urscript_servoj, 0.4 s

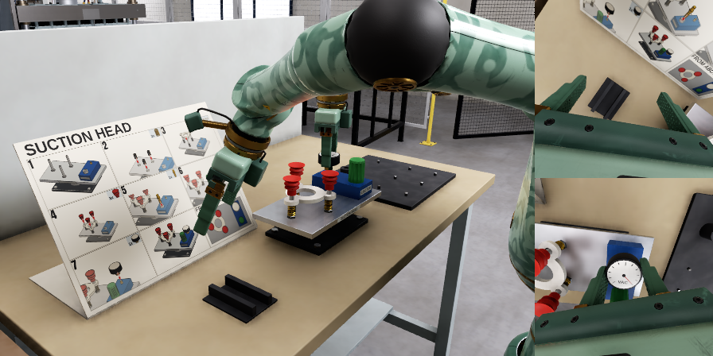R joints 85 5 -73 67 114 -122 -94, 551 -9 134, 0 0 -100, 25 -97 0, 48. L joints -51 121 43 102 -118 65 45, 551 393 153, 37 12 -92, 31 -95 0, 110. Torso joints 313. Base. Camera 75 951 482, 52 -78 -35, -83 -56 0
servoj([1.4781, 0.0812, -1.2736, 1.1608, 1.9825, -2.1358, -1.6353]) # right
rq_move(143) # right
servoj([-0.8901, 2.1160, 0.7573, 1.7823, -2.0571, 1.1392, 0.7896]) # left
rq_move(0) # left
set_torso([0.313])
set_base([0.000, 0.000, 0.0000])

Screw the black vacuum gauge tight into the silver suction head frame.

servoj([1.4621, 0.0797, -1.2734, 1.1556, 1.9596, -2.1209, -1.6494]) # right
rq_move(166) # right
servoj([-0.8915, 2.1175, 0.7578, 1.7801, -2.0559, 1.1384, 0.7890]) # left
